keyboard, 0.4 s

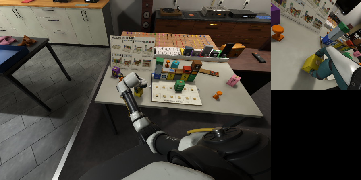R 25 633 531, 0 100 0, 51 0 86, 45, tips 15 18 124, 24 78 125, 7 78 125, -10 40 59, -21 40 54. Base. Head -24 50. Camera 695, 0 77 64, 100 0 0

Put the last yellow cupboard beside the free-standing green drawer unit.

> d27 r46 w6 q3 x15 ring 0 1 -1 little -1 2 -3
